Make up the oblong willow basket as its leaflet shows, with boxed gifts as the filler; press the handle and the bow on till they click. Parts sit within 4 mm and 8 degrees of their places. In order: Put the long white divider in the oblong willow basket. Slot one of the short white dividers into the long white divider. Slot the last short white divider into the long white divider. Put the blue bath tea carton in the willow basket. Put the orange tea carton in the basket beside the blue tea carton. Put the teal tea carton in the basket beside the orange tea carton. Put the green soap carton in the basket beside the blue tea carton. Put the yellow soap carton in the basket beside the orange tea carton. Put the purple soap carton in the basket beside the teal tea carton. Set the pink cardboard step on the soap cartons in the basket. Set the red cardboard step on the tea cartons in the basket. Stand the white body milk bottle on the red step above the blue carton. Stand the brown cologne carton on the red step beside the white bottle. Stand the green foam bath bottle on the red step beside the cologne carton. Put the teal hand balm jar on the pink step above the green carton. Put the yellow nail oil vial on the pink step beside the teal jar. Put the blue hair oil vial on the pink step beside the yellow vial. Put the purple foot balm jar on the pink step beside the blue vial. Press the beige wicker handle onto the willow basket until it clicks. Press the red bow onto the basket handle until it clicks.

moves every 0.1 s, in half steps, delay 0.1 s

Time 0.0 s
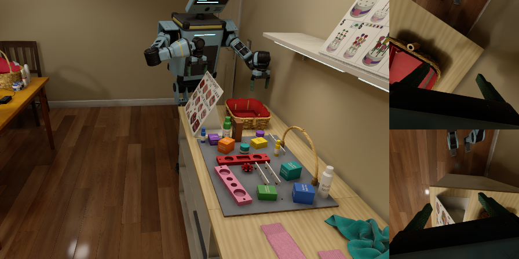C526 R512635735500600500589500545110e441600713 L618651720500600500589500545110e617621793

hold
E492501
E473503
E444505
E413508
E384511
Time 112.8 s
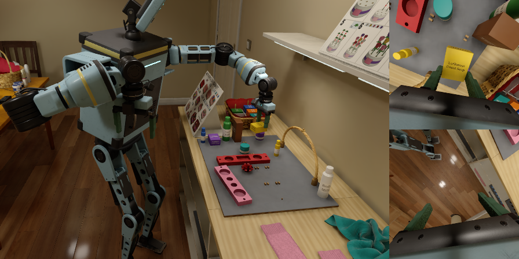C526 R458609464500600500596500473110e389579437 L596656596501600500460500592053e544577648

L482466613500514502500e465478596
L481476617500514502500e459490593
L481488619500514500500e453500591
L481498621502514500500e452506583
L481500619502514500500
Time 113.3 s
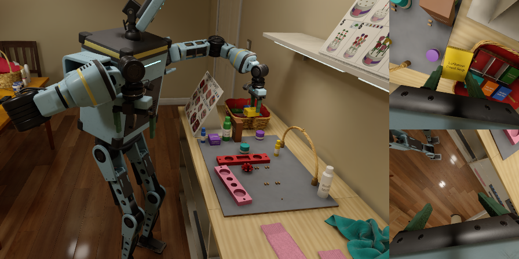C526 R458609464500600500596500473110e389579437 L591649627500600500472500596053e534573675

L483504617500514500500
L481514617500512502500
L482526611500512502500
L485538599500512500500
L489552571500508500500
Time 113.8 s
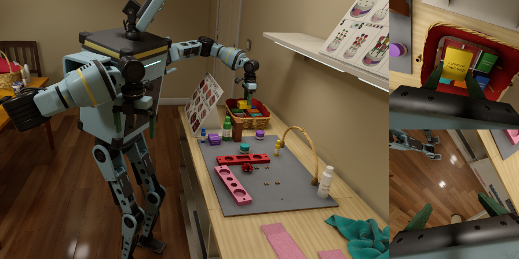C526 R458609464500600500596500473110e389579437 L586652659500600500484500599053e519578693

L493562540502504500500
L499562516502502500500
L500552504
L500530500
hold
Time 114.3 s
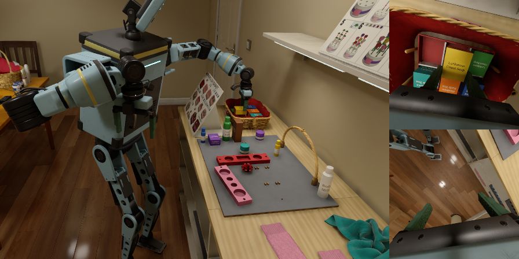C526 R458609464500600500596500473110e389579437 L584667670500600500489500599053e518582694

L500500500
hold
hold
L500504498
L498510498
L498526498
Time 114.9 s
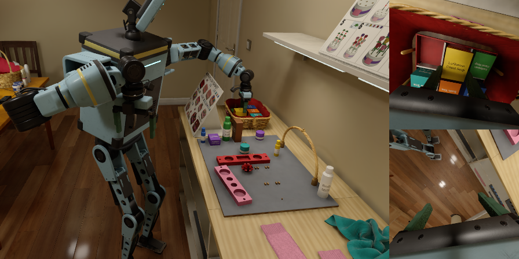C526 R458609464500600500596500473110e389579437 L584669670500600500488500599053e518582694

L500540498
L500536500
L500524500
L500510500
L498502500
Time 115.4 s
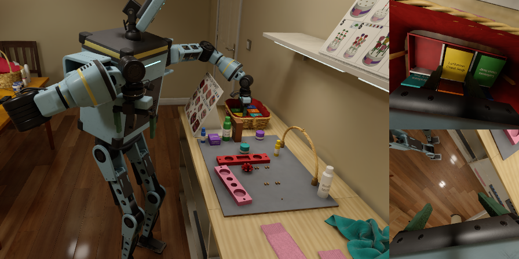C526 R458609464500600500596500473110e389579437 L584677669500600500488500599054e521584692

hold
hold
L498502500500500500514
L498502500500500500505
hold
hold
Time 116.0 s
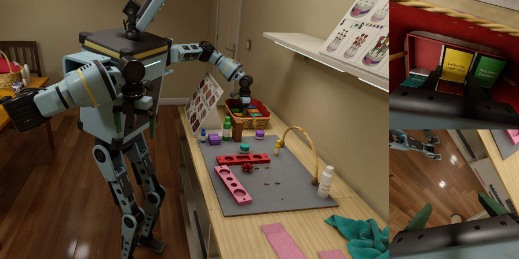C526 R458609464500600500596500473110e389579437 L584677669500600500488500599058e521585692

L502500500
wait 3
L500478500
L500454500
L500436500
L499430492500502502506
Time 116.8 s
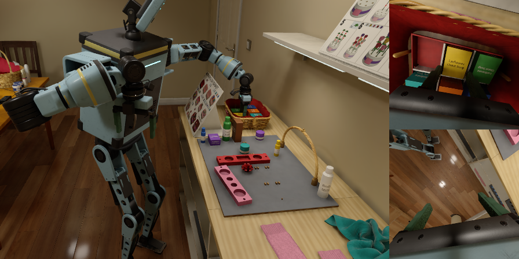C526 R458609464500600500596500473110e389579437 L584673669500600500488500599058e519584693

L497436462500516504500
L495448429500530506500
L493454401499542508500e532480468
L488456387501548508500e541478459
L478458386503550508500e541478455
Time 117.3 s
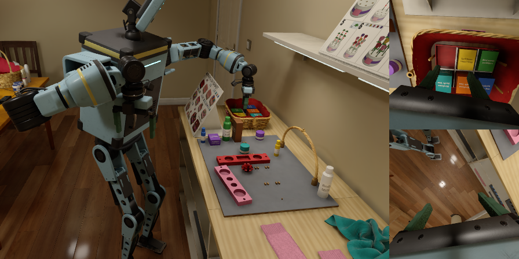C526 R458609464500600500596500473110e389579437 L583657656497600500508500600064e521580692

L464462389503552510500e537480455
L450458394501552510500e529478460
L433464401503552508500e525480464
L423472406505552508500e525482462
L418478410505552508500e527482456
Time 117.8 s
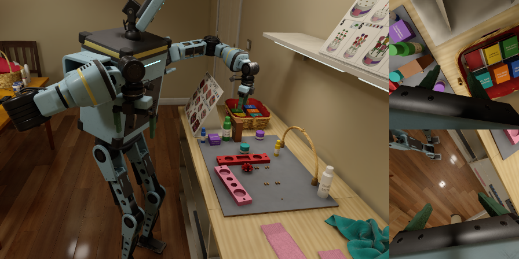C526 R458609464500600500596500473110e389579437 L572646626490599507554500584064e530574680

L418486412506554506500e530484446
L416496412508554507500e535486432
L416498410508554507500e536486418
L418500412508552507500e535488408
L426504418506548504500
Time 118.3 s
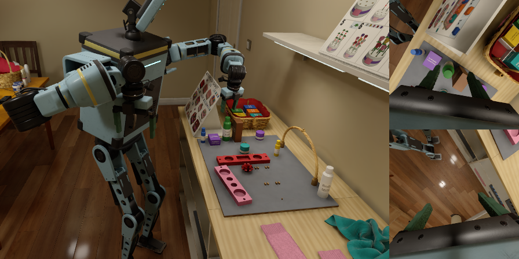C526 R458609464500600500596500473110e389579437 L549643602491598519588499547064e538570664

L437518433506540502500
L461540457504526502500
L480564478502514502500
L495568492
L498558498e503524486
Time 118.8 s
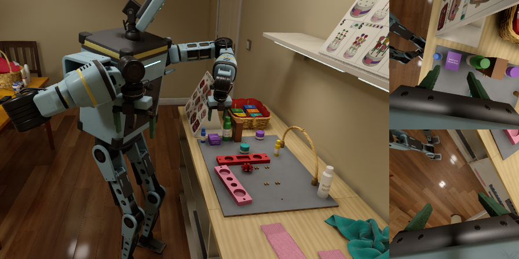C526 R458609464500600500596500473110e389579437 L536651586496596526599500517064e544572644

L500534500
hold
hold
hold
L500500500
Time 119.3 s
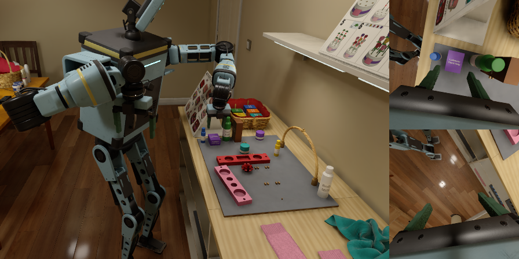C526 R458609464500600500596500473110e389579437 L535659586496597526599500517064e545576642

Le501480490
Le499460480
Le498452476
Le494450473
Le492452471
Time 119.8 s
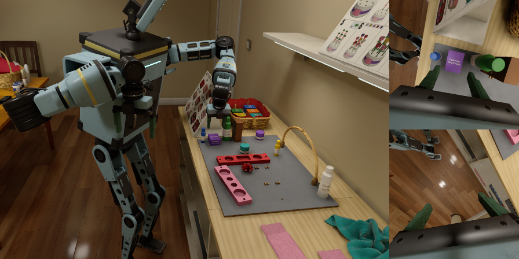C526 R458609464500600500596500473110e389579437 L535659586496597525599500517064e544569639

L502498500e493464479
Le497484488
hold
hold
hold
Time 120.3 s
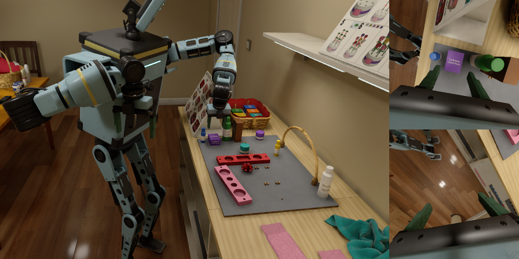C526 R458609464500600500596500473110e389579437 L536658586496597525599500517064e543561635

L500520500e506524502
L502542498e510550503
L502562500e512572505
L502568498e508580507
L498562500e504572506
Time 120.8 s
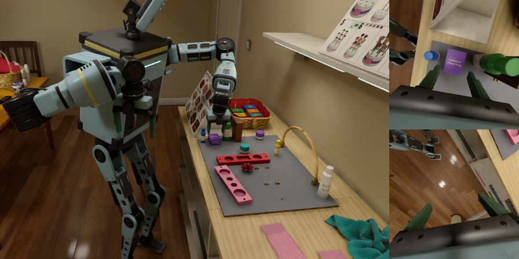C526 R458609464500600500596500473110e389579437 L536666586496597526599500517064e545571635

L500544500e502544502
L500526500
hold
hold
L500500500500500500486
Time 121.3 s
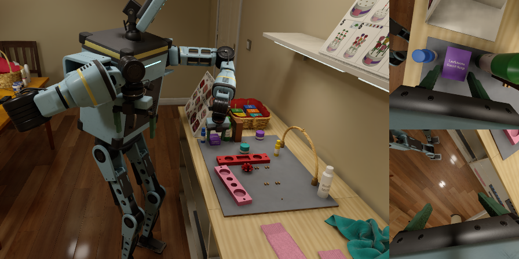C526 R458609464500600500596500473110e389579437 L536677586496597526599500517064e546582636

hold
hold
hold
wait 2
L500478500
L500456500
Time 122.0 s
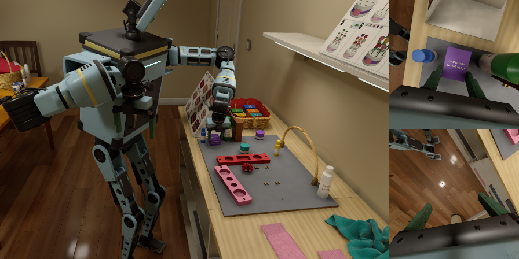C526 R458609464500600500596500473110e389579437 L536676586496597526599500517053e546582636

L500440500
L500438502
L500434500
L500432500e493458510
L500430500
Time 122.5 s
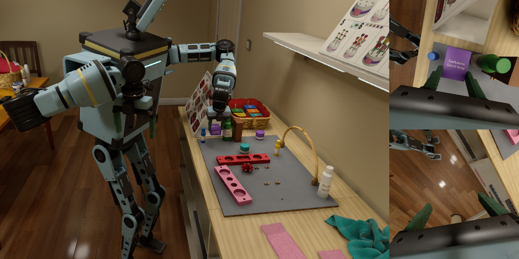C526 R458609464500600500596500473110e389579437 L536660586496597525599500517053e545574640

L502426500
L512420507502496500500
L525414512500488500500
L544438523500478500500
L566468533500468500500e489486535
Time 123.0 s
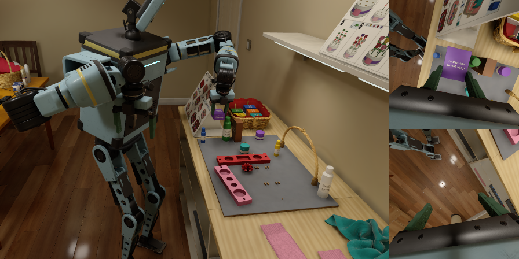C526 R458609464500600500596500473110e389579437 L539639588494597525597500523053e542563646

L587490543502458500500
L603496548500450500500
L608502552500448500500
L608504554500448500500
L606512552502448500500
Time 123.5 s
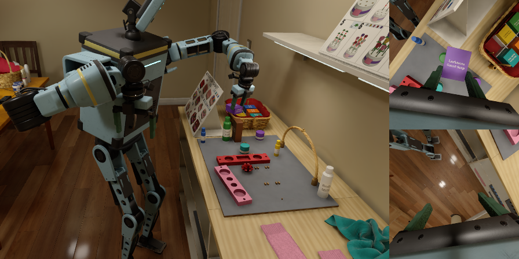C526 R458609464500600500596500473110e389579437 L565637600484597520579500561053e540564655

L606518554502448498500e507520488
L596522559500450498500e507520488
L583524570500450498500e504524498
L549526590500450498500e498522526
L520526606502450498500
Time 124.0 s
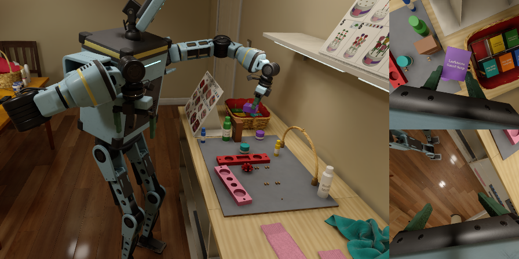C526 R458609464500600500596500473110e389579437 L588641615476597511546501589053e542570654

L496520614500450498500
L482524613500450500500
L479530599500456500500
L482540579502464500500
L488566553502476500500
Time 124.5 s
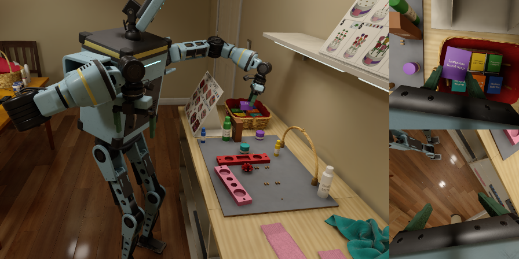C526 R458609464500600500596500473110e389579437 L587649646474597499498500600053e534575674

L494586530500486500500
L497580512
L500560504
L500532500
hold
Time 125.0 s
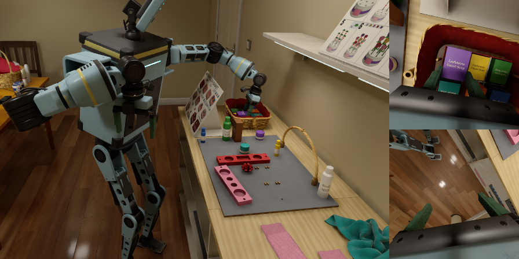C526 R458609464500600500596500473110e389579437 L586667652474597497489500599053e533583676

hold
hold
L500500500
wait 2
L500504500
L500510498500498500500
L498526498
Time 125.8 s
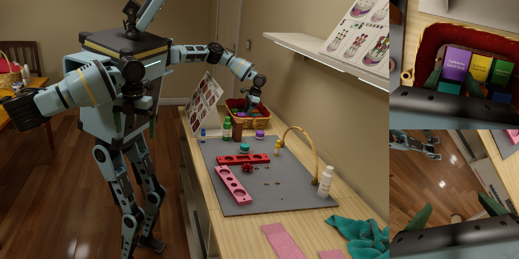C526 R458609464500600500596500473110e389579437 L586669652475597497489500599053e533584675

L498538500
L500536500
L502524500
hold
L500502500
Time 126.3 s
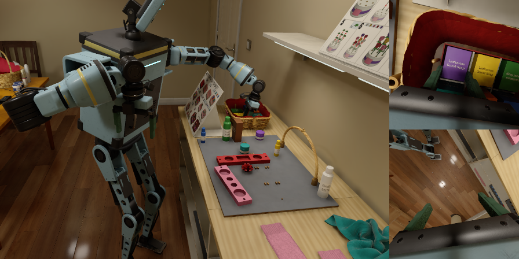C526 R458609464500600500596500473110e389579437 L586677652474597497488500599054e535588673

hold
hold
L500502500500500500514
L500502500500500500505
hold
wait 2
